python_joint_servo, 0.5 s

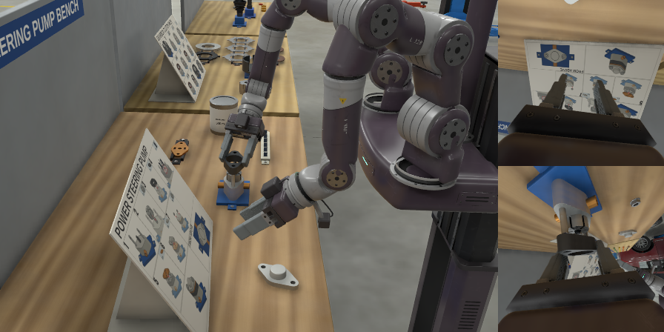R joints 15 40 26 102 -95 -51 15, 457 -117 110, 26 73 -63, -94 33 0, 55. L joints 25 10 48 124 -33 -51 -2, 414 245 149, 75 -13 -65, 17 99 0, 52. Torso joints 867. Base. Camera 392 1104 729, 2 -89 -46, -100 -3 2
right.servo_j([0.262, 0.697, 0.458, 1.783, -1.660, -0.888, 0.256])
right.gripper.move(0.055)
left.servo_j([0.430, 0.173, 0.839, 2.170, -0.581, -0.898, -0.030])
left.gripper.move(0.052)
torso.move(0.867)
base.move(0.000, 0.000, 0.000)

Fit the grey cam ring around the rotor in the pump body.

right.servo_j([0.261, 0.731, 0.471, 1.758, -1.640, -0.886, 0.227])
right.gripper.move(0.045)
